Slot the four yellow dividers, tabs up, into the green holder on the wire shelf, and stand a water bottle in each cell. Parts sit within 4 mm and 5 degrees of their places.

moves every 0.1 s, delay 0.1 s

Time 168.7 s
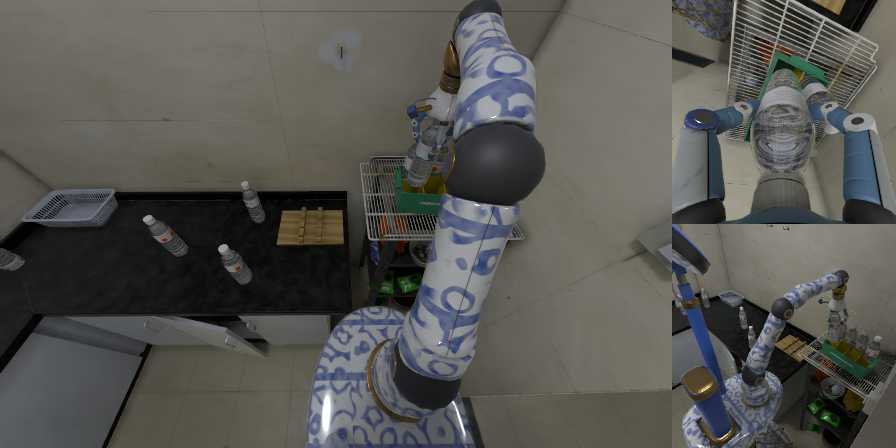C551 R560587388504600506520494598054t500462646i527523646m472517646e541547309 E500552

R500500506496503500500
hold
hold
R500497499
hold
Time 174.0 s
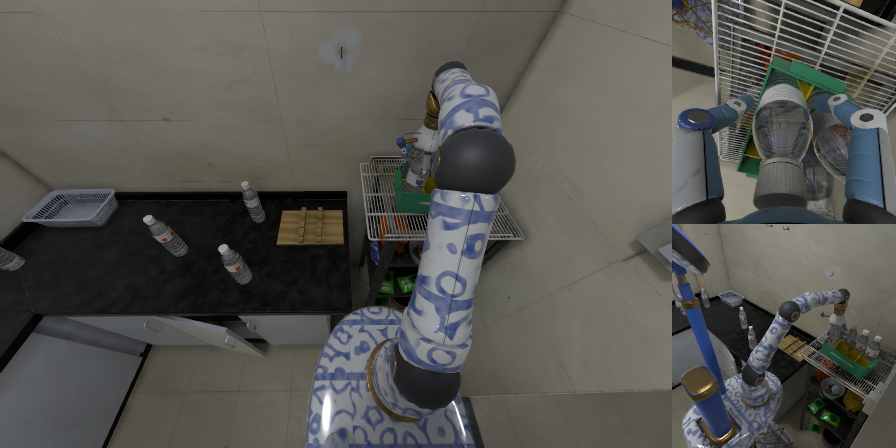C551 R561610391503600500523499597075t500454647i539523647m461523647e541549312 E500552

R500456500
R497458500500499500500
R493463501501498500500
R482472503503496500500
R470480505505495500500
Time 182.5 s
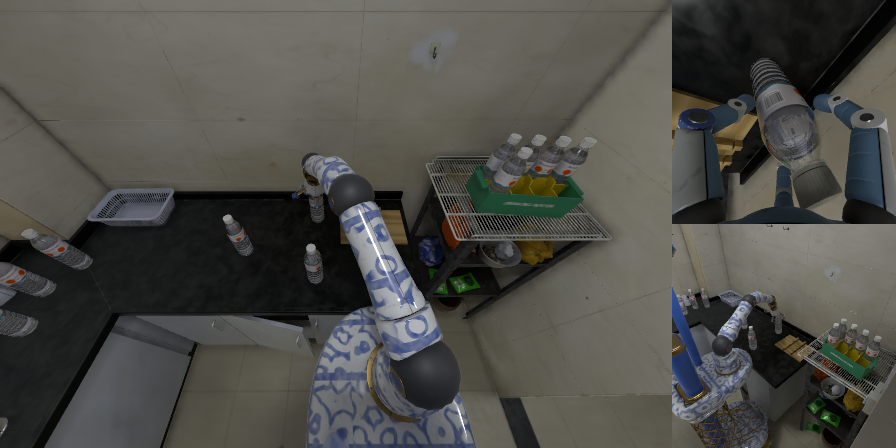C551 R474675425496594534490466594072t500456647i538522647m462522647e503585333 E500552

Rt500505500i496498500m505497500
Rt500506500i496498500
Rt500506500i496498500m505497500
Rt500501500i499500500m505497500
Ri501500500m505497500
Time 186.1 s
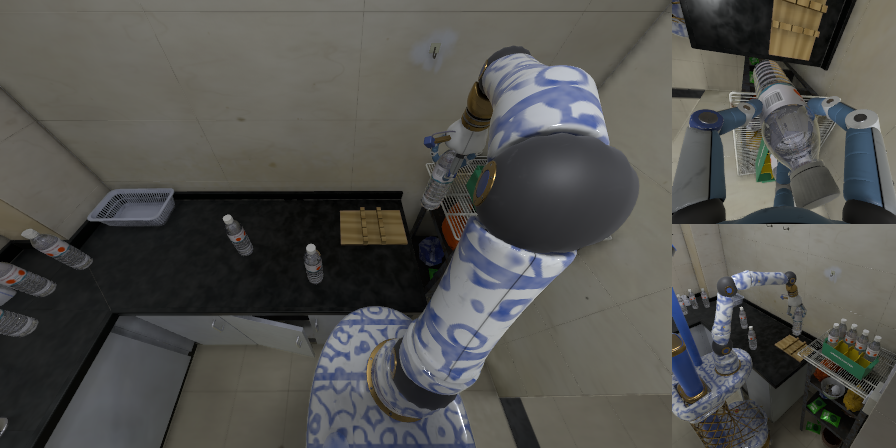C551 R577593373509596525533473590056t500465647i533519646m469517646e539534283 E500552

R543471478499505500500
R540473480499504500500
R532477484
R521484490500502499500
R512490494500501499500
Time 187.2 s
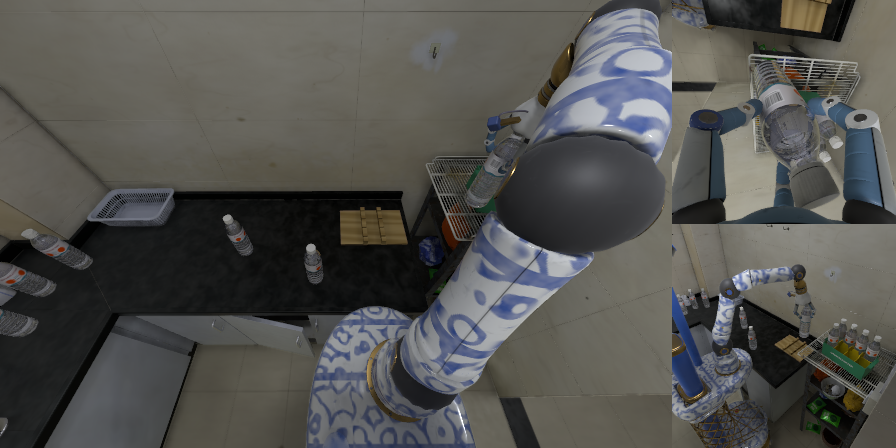C551 R597580363511597524539474588056t500465647i533519646m469517646e544535283 E500552

B500481499
B500471499
B500462499
B500456499
B500451499
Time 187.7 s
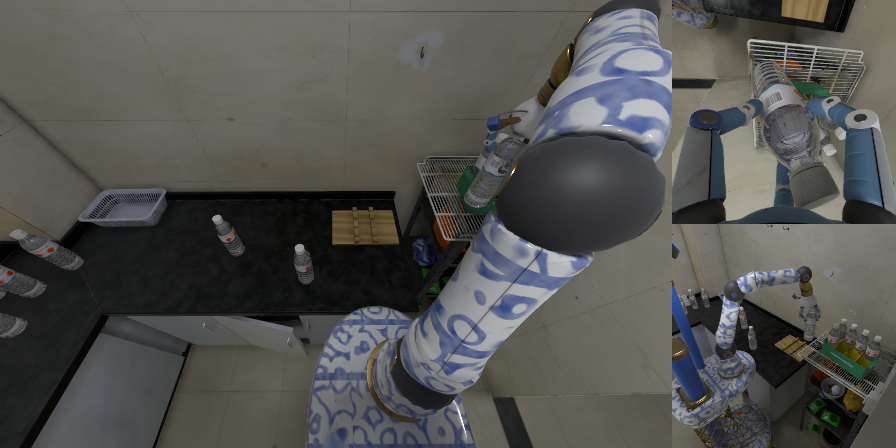C551 R597580363511597524539474588056t500465647i533519646m469517646e544535283 E500552

B500448499
B500448499
B500450499
B500454499
B500460499
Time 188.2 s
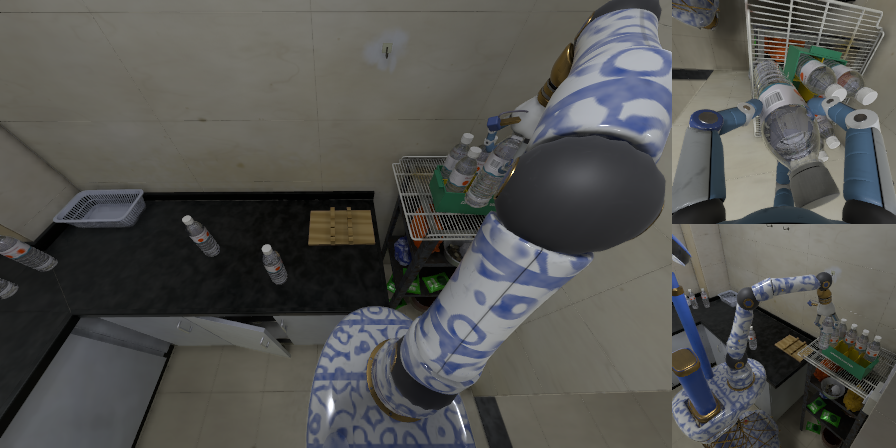C551 R597581363510597524539474588056t500465647i533519646m469517646e546535283 E500552

B500468499
B500477499
B500487499
hold
hold
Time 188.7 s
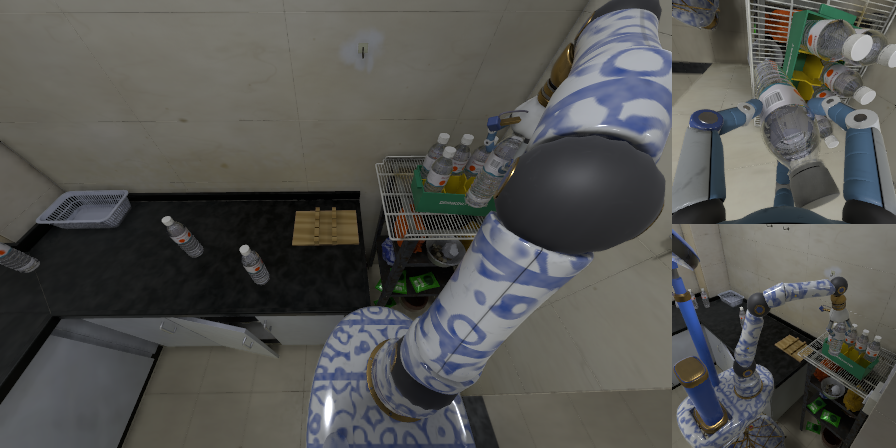C551 R597581363510597524539474588056t500465647i533519646m469517646e543535283 E500552

hold
hold
hold
hold
R499498505i486493497
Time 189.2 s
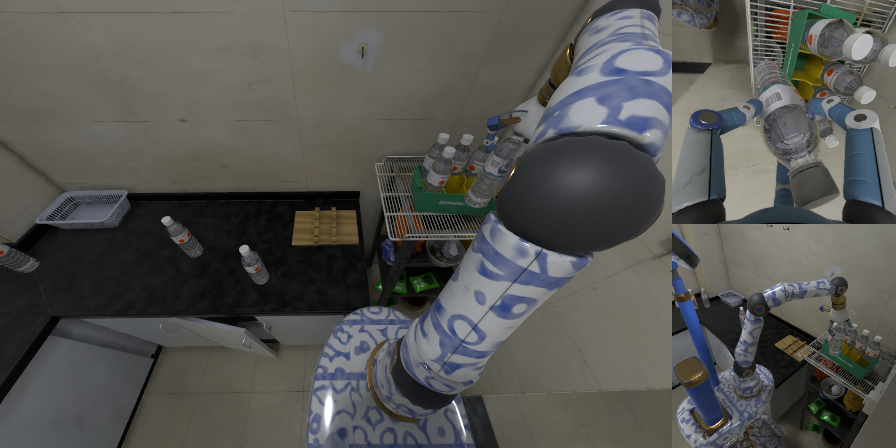C551 R597581363511597524539474588056t500465647i533519646m469517646e544535283 E500552

R500498513
R500499525
R499499535
R499498540
R499498540
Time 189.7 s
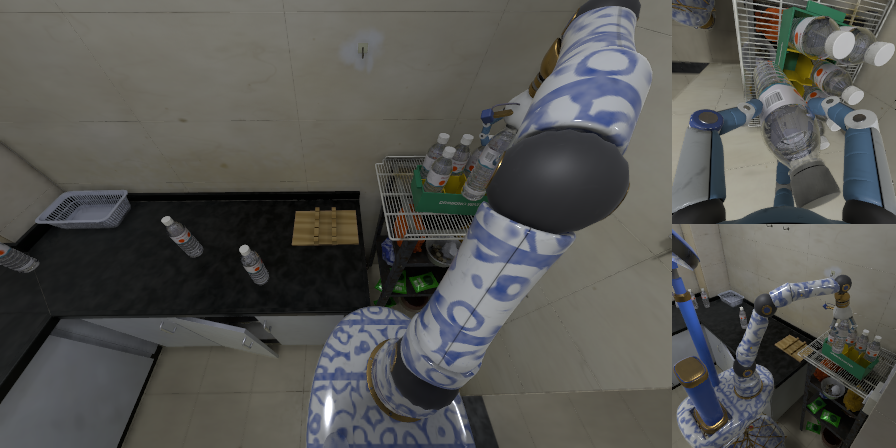C551 R596580375510597523539475589056t500465647i533519647m469517646e548540297 E500552

R499498530501499500500
R499498518
R500497507
hold
hold
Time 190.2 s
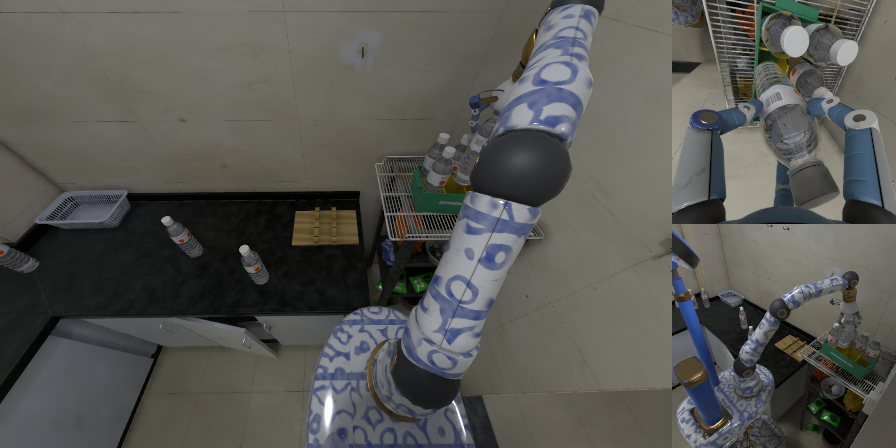C551 R596580386510597524538474589056t500465647i533519647m469517646e551546305 E500552

hold
hold
hold
R498502501
R496506502501500499500
R496507503502501499500
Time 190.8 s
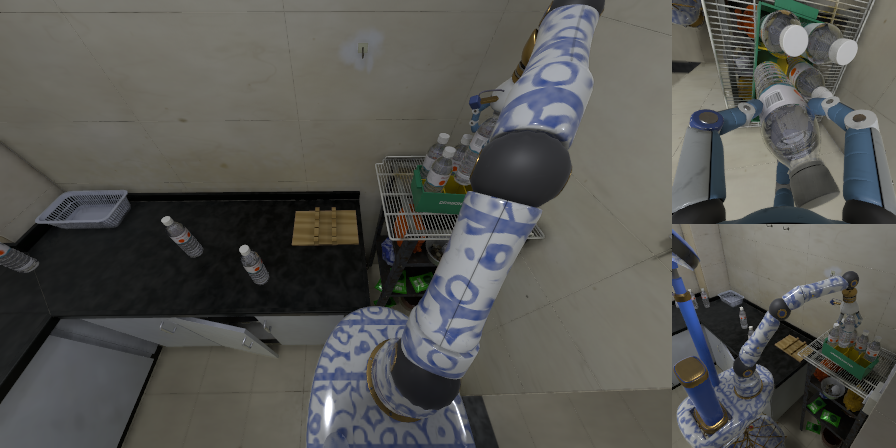C551 R596581387510597524538474589056t500465647i533519647m469517646e551546305 E500552

R496506502
R498504501501500500500
hold
hold
hold
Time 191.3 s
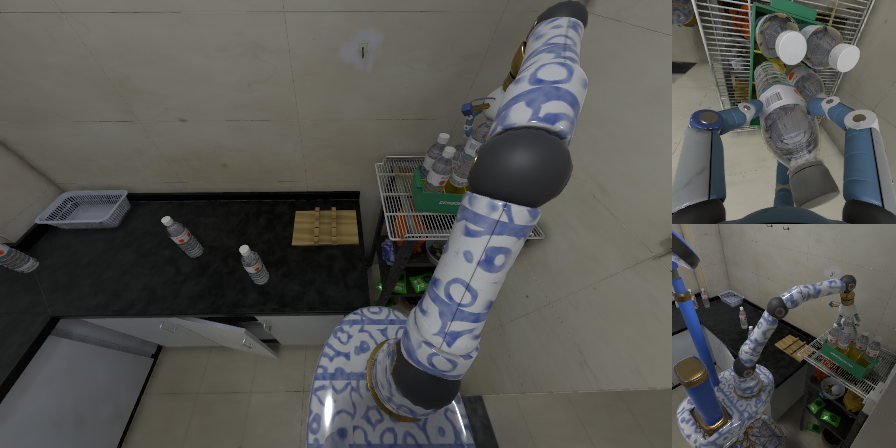C551 R595585388511596526538472588056t500465647i533519647m469517646e549545303 E500552

hold
R499501500501500500500
R499505500502500501500
R499508499
R500510499
R500511499
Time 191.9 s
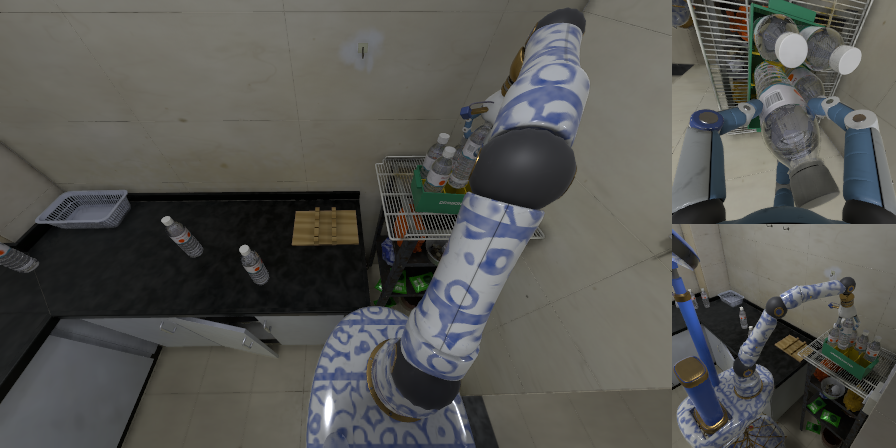C551 R595588388510596527539471587056t500465647i533519647m469517646e548544302 E500552

R500511499
R500509499
R499507499t500512497i485492496m514493496
R499503499
R500500499
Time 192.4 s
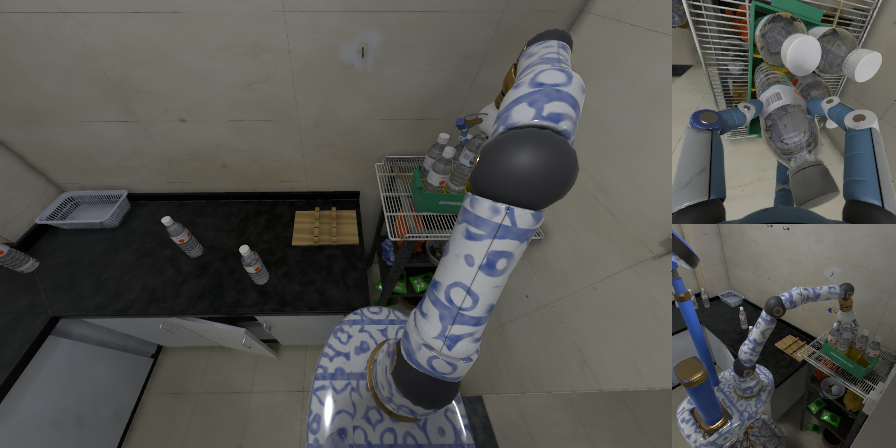C551 R595594388510596527539471587056t500465647i533519647m469517646e548543301 E500552

hold
hold
R499503499
R499508499
R500516499
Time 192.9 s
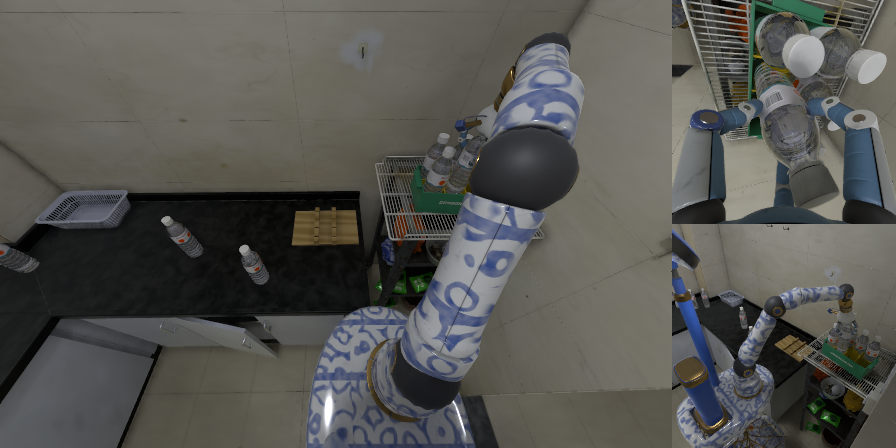C551 R595594388510596527539471587056t500465647i533519647m469517646e548543301 E500552

R500522499
R500524499
R500522499
R500517499
R500512499
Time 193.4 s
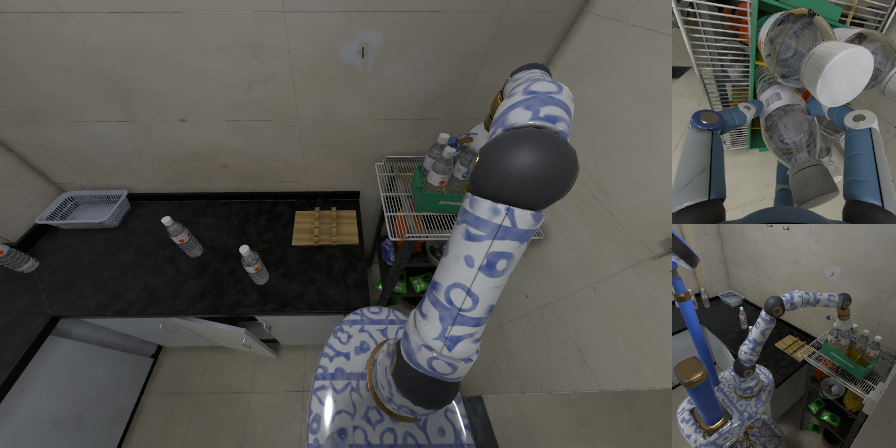C551 R595606388510596527539471587056t500465647i533519647m469518646e547543301 E500552

R500508499
R500506499
hold
R499499499
hold
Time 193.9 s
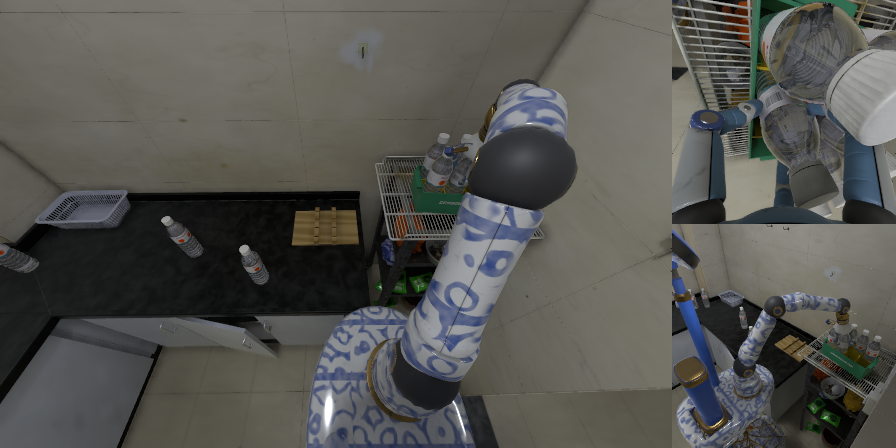C551 R595612388510596527539471588056t500465647i533519647m469518646e547543301 E500552

hold
R500500500t500509498i489494497m511495497
R500501500t500503499i496498499m504498499
R500501499t500499500i501500500m499500500
Rt500499500i501501500m499501500
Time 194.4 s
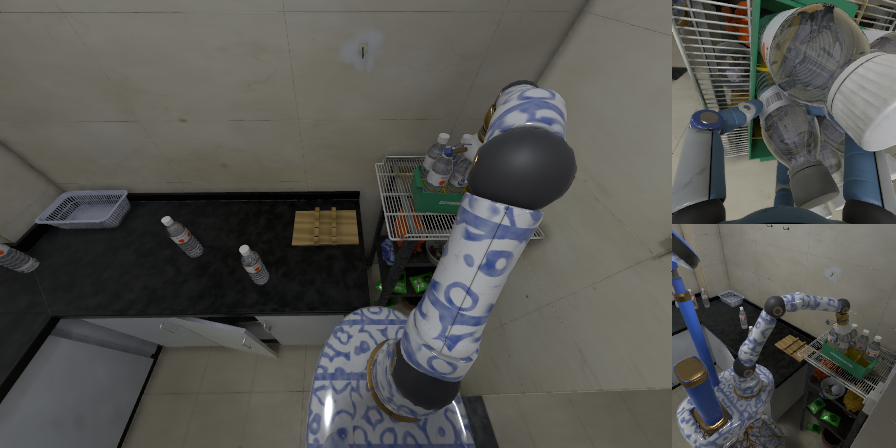C551 R595612388510596528539471587057t500465647i534520647m469518647e547543302 E500552

R500497499t500498500i501501500m498501500
R500491500t500498500i501501500m498501500
R500479500t500493500i504502500m495502500
R500467500t500491500i507504500m493504500
R499458500i505503500
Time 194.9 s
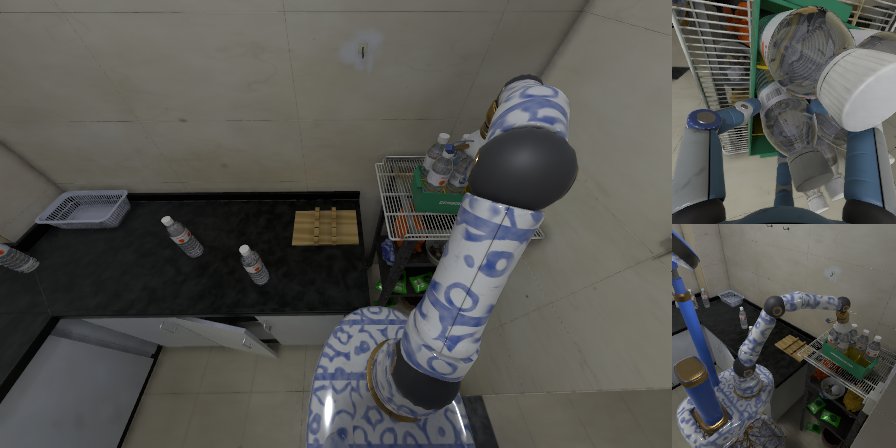C551 R595606388510596528539471587067t500459647i537522647m465520647e547543301 E500552

R497455500500499500500t500497500i502501500m497502500
R488460500500497500500i499499500m499501500
R477470499500495500500
R463480499500494500500
R452489498500494500500
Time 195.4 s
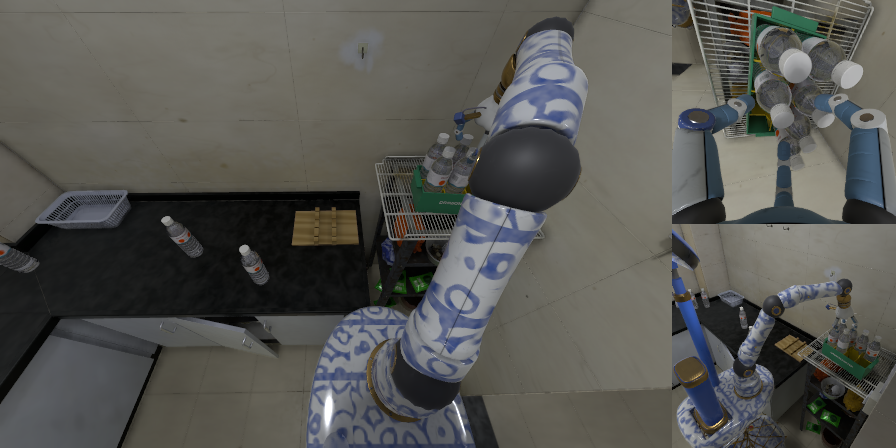C551 R588586388509595528534470589075t500454647i540523647m461523647e545541298 E500552

R445499497500494500500
R444504497500493500500
R444508496500493500500
R444511497500494500500
R444514497500494501500
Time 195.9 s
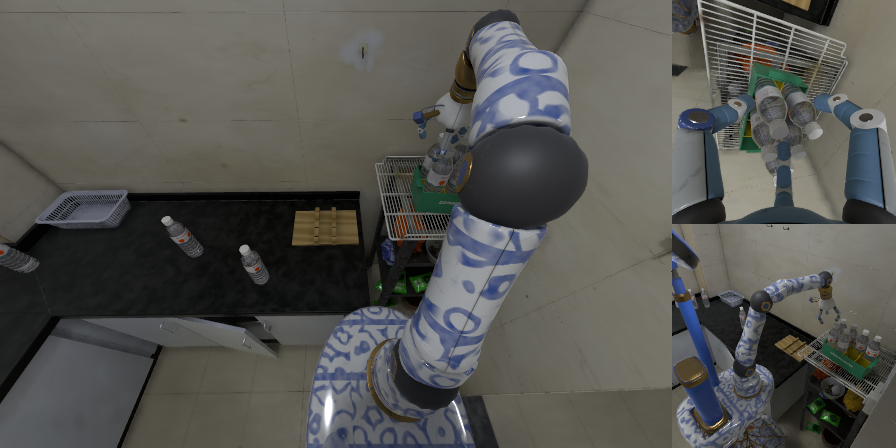C551 R562587387507595530524470592075t500454647i540523647m461523647e537537290 E500552

R445516497500494501500
R446516497500494500500
R446517497500493500500
R446519497500493501500
R447520497501493501500
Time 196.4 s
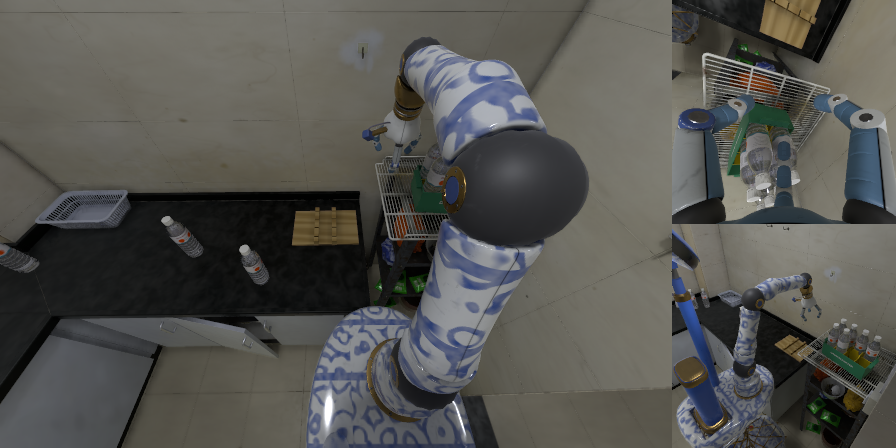C551 R533595385504595530514469594075t500454647i540523647m461523647e531535285 E500552

R447521497501493500500
R447521497500492500500
R448522497500492501500
R448523497500492501500
R448523497501493500500
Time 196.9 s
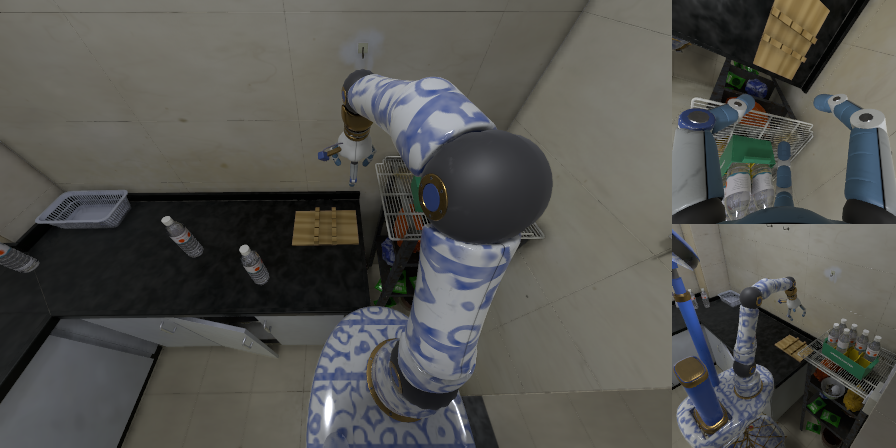C551 R502608384499595531500469595075t500454647i540523647m461523647e525536288 E500552

R448523497501493500500
R448523497501492500500
R449522497501492501500
R448521497500492501500
R447521497500492500500
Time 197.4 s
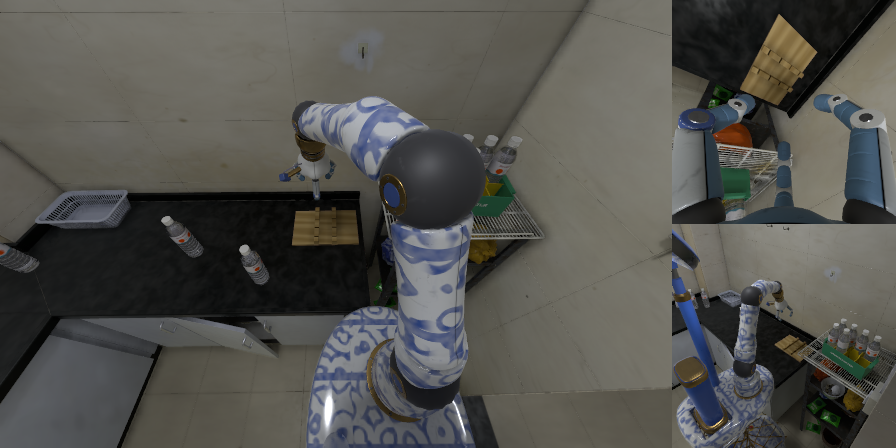C551 R477619383495595532488467594075t500454647i540523647m461523647e517539293 E500552

R447520498501492500500
R447519497501492501500
R447517497501493501500
R446517497501493500500
R445517497501493500500
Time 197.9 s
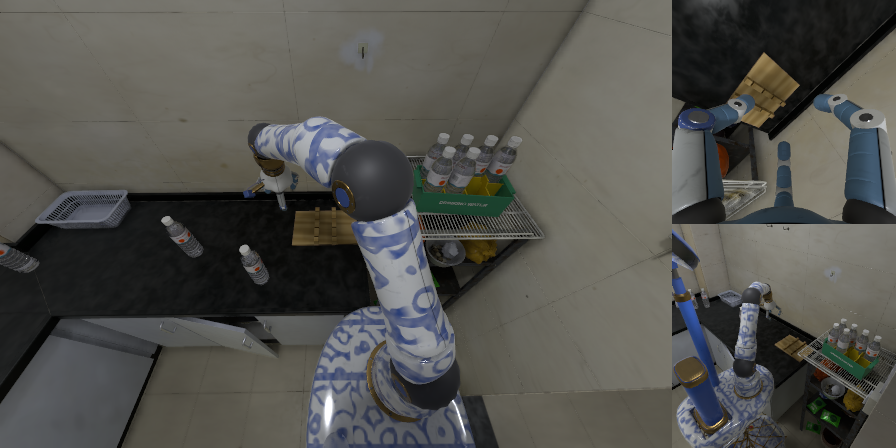C551 R446630381491594532474467591075t500454647i540523647m461523647e501550303 E500552

R445516498501493501500
R446516498501494501500
R446515498501494501500
R450514497501495500500
R457512498501496500500
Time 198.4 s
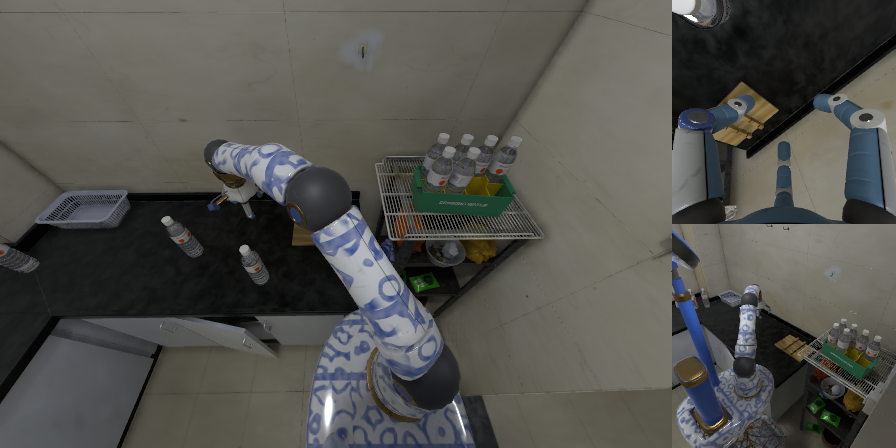C551 R419638380488594531465467587075t500454647i540523647m461523647e487563308 E500552

R467510499501497501500
R478506499
R489502499500499501500
hold
hold
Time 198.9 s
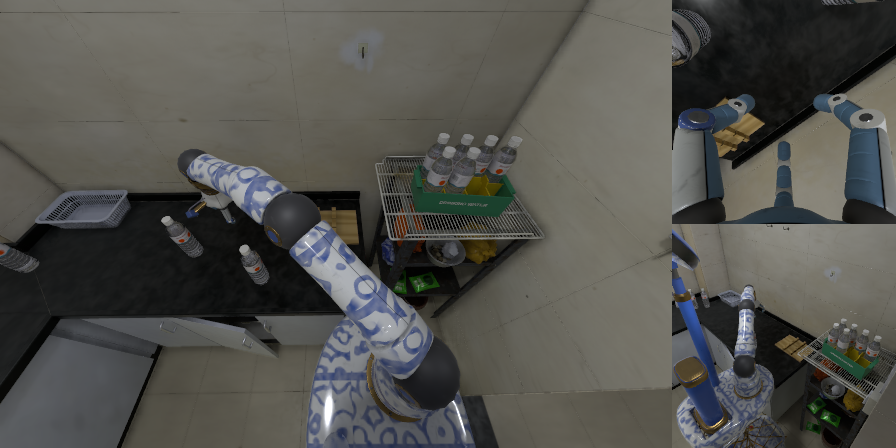C551 R404642379486594531461466586075t500454647i540523647m461523647e477577310 E500552

hold
hold
hold
R500500501
hold
hold
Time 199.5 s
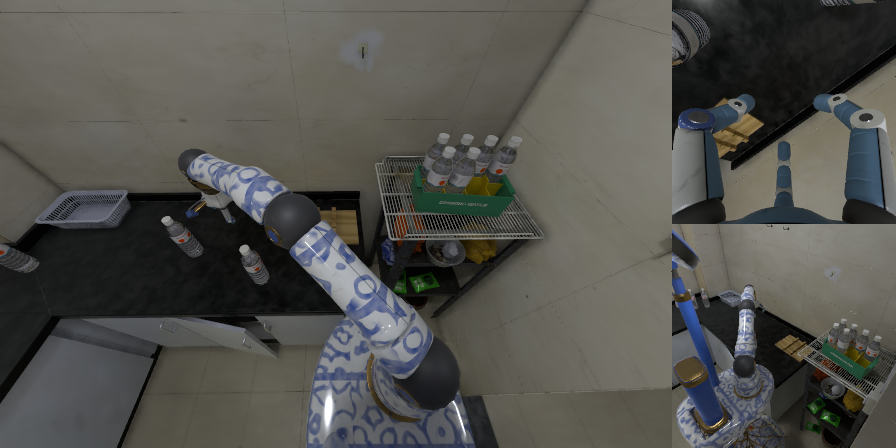C551 R404642379486594531461466586075t500454647i540523647m461523647e477577310 E500552

R501500500
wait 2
B500502500
B500507500
B500514500
B500521500
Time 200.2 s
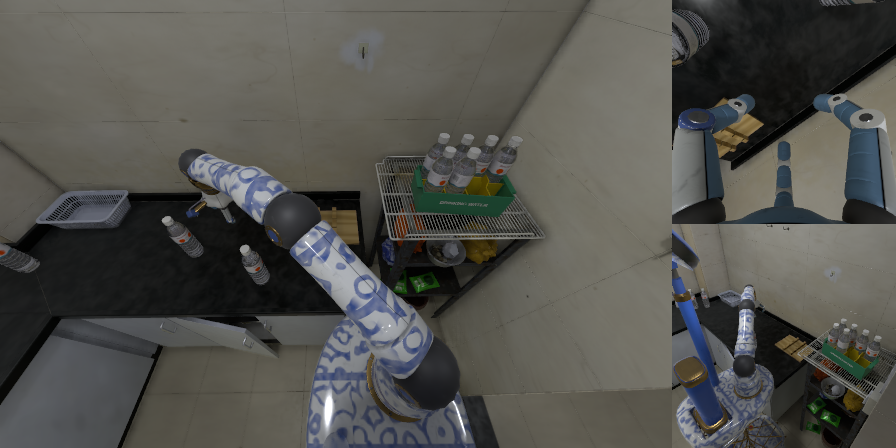C551 R404642379486594531461466586075t500454647i540523647m461523647e476577310 E500552

R499500500 B500527500
B500533500
B500539500
B500543500
B500545500
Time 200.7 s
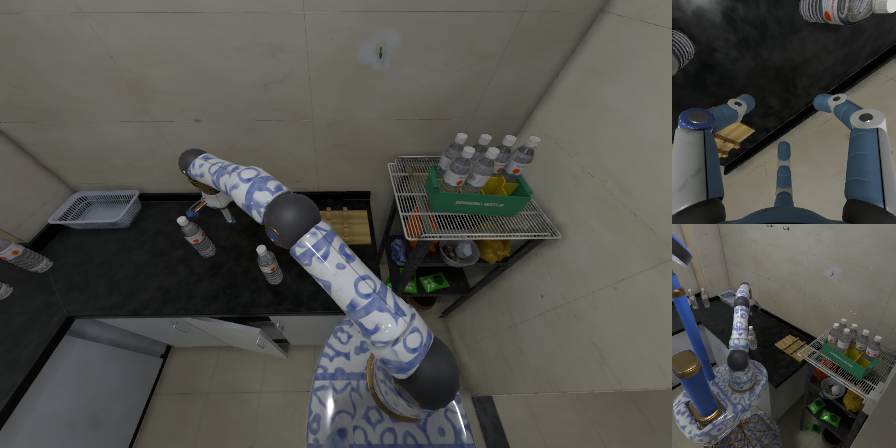C551 R404642379486594531461466586075t500454647i540523647m461523647e474577310 E500552

B500545500
B500545500
B500544500
B500542500
B500537500
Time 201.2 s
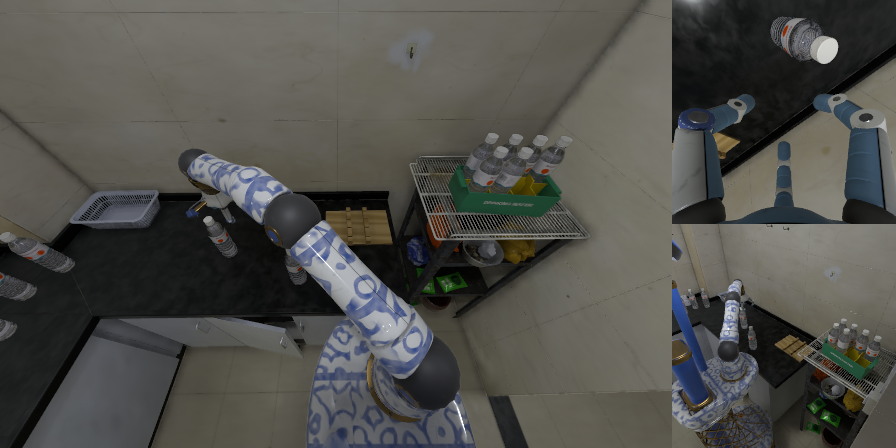C551 R404642379486594531461466586075t500454647i540523647m461523647e477577310 E500552

B500532500
B500526500
B500521500
B500514500
hold
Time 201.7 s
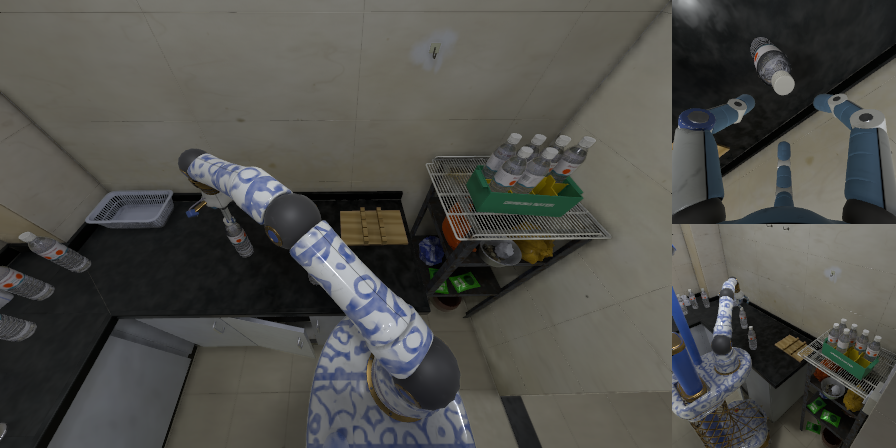C551 R404642379486594531461466586075t500454647i540523647m461523647e476577310 E500552

hold
hold
hold
hold
R497504499
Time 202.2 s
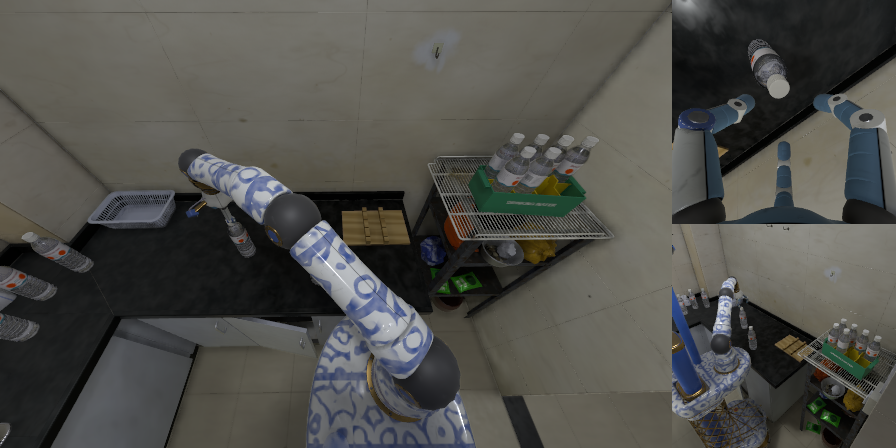C551 R404642379486594531461466586075t500454647i540523647m461523647e477577310 E500552

R493509498
R491512497500499500500
R491511497
hold
R498502499
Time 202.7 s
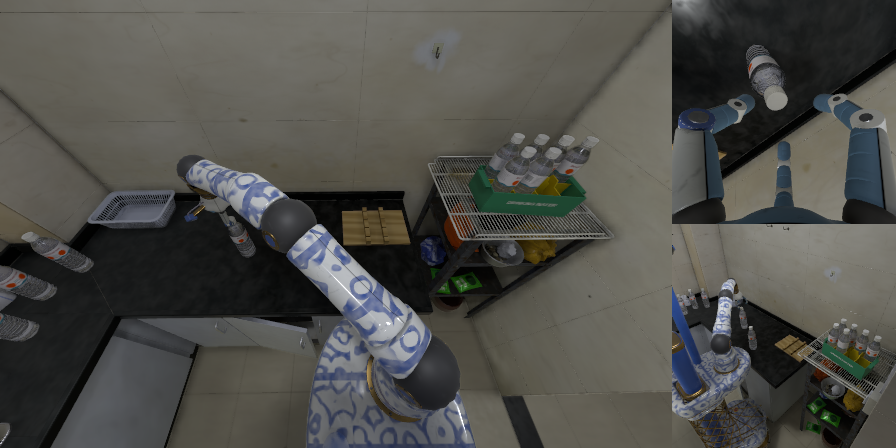C551 R400647378486594531460466585075t500454647i540523647m461523647e474581310 E500552

hold
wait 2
R501504500t500498500i502501500m498501500
R501511499
R501522499m498501500
R501532499500501500500
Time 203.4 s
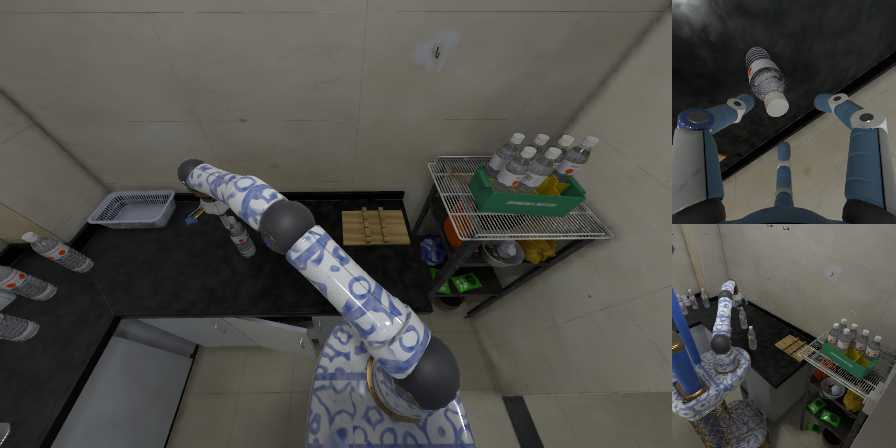C551 R400649378486594531460466585078t500453647i541524647m460523647e474581310 E500552

R501538500
R501539500
R501534500
R500526500
R500519500
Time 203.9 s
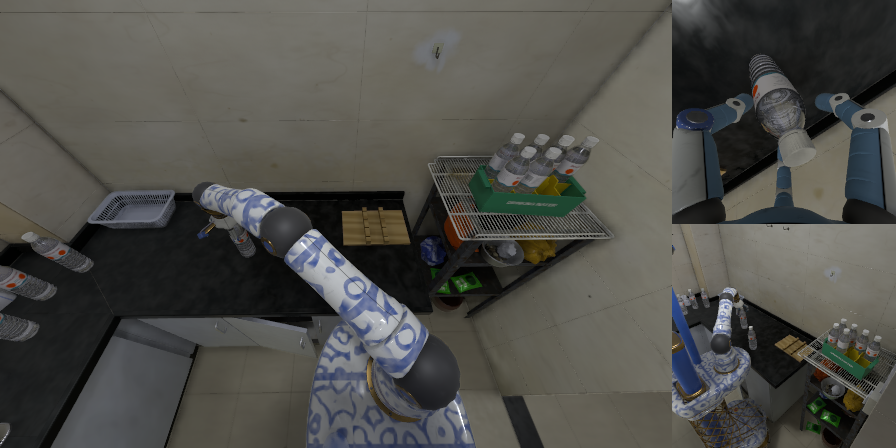C551 R401669378486594531461466586079t500453647i542524647m459524647e472588312 E500552

R500513500
R500508499
hold
hold
hold
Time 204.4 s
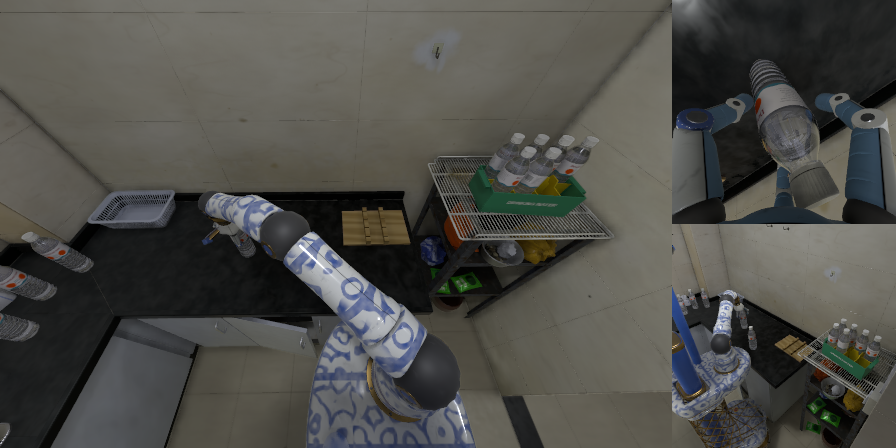C551 R400674378486594531461466586079t500453647i542524647m459524647e471590312 E500552

Rt500505500i496498500m504497500
hold
R501499500t500505500i496497500m504498500
Rt500506500i495497500m505498500
Rt500506500i495497500m505498500
